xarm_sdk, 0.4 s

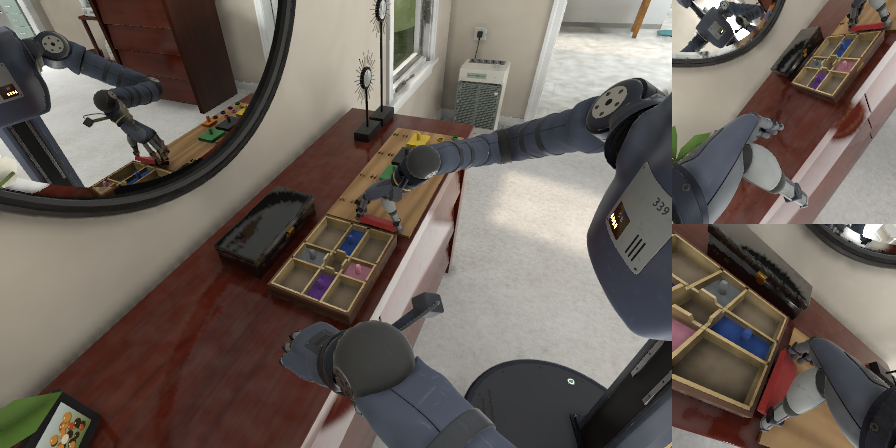R 521 -266 823, -1 0 -100, 93 -36 -1, 96, tips 15 -12 123, 21 105 124, 4 104 126, -12 102 122, -28 102 104. L 538 226 951, 0 0 -100, -77 64 0, 96, tips 15 12 123, 21 -106 124, 4 -106 125, -13 -107 122, -28 -104 102. Base. Camera 443 475 1461, 19 -73 -65, -98 -18 -9
right.set_servo_cartesian([520.5, -265.9, 823.5, -179.6, 0.0, 68.7])
right.set_gripper_position(850)
right.move_thumb(14.6, -11.7, 123.1)
right.move_index(21.1, 105.3, 124.4)
right.move_middle(4.1, 103.5, 125.7)
right.move_ring(-12.5, 101.9, 121.8)
right.move_little(-28.4, 101.5, 103.8)
left.set_servo_cartesian([538.4, 225.8, 951.5, -180.0, 0.2, -129.7])
left.set_gripper_position(850)
left.move_thumb(15.0, 12.0, 123.1)
left.move_index(21.1, -105.7, 124.2)
left.move_middle(4.0, -106.2, 125.3)
left.move_ring(-12.5, -106.9, 121.5)
left.move_little(-28.2, -104.4, 102.2)
base.move(0.0, 0.0, 0.0)

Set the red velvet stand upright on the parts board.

right.set_servo_cartesian([521.4, -266.5, 831.3, -179.6, 0.1, 68.7])
right.set_gripper_position(748)
right.move_thumb(15.8, 3.9, 126.5)
right.move_index(20.6, 98.9, 126.3)
right.move_middle(4.1, 100.8, 126.0)
right.move_ring(-12.5, 99.9, 121.7)
right.move_little(-27.4, 99.6, 104.7)
left.set_servo_cartesian([538.9, 225.5, 951.2, -180.0, 0.2, -129.7])
